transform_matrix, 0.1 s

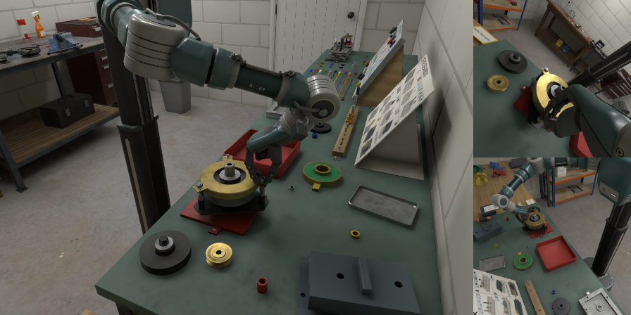R 506 -272 123, -1 1 -100, -100 -8 1, 9, tips 15 33 125, 24 59 126, 6 54 126, -10 42 56, -22 42 51. Base. Camera 713 -849 534, -37 78 -51, 91 42 -2
matrix: 0.081 -0.997 -0.007 0.506 -0.997 -0.081 0.010 -0.272 -0.010 0.006 -1.000 0.123; gripper: 0.009; thumb: 0.015 0.033 0.125; index: 0.024 0.059 0.126; middle: 0.006 0.054 0.126; ring: -0.010 0.042 0.056; little: -0.022 0.042 0.051
base: 0.000 0.000 0.000

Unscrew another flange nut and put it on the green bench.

matrix: 0.031 -0.999 -0.008 0.506 -0.999 -0.031 0.006 -0.273 -0.006 0.008 -1.000 0.122; gripper: 0.015; thumb: 0.015 0.029 0.125; index: 0.024 0.064 0.126; middle: 0.006 0.062 0.125; ring: -0.010 0.042 0.058; little: -0.022 0.041 0.052
